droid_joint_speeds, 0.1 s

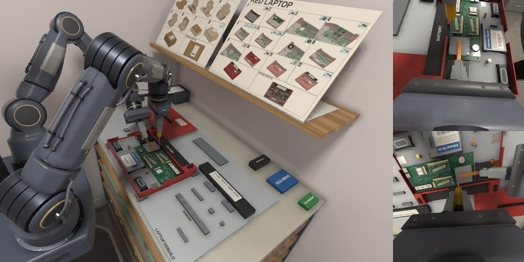R joints -27 43 9 82 -24 68 -129, 471 24 139, 0 0 -100, 9 100 0, 16. L joints 11 37 2 106 34 47 -125, 449 113 49, 0 -71 -70, -100 -1 0, 0. Torso joints 457. Base. Camera 134 -632 620, 53 64 -55, 81 -58 10

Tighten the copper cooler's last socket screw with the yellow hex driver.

[-0.28, 0.01, -0.45, -0.03, 0.32, -0.05, 1.95, 1.00, 0.00, 0.00, 0.00, 0.00, 0.00, 0.00, 0.00, 1.00, -0.001, 0.000, 0.000, 0.00]
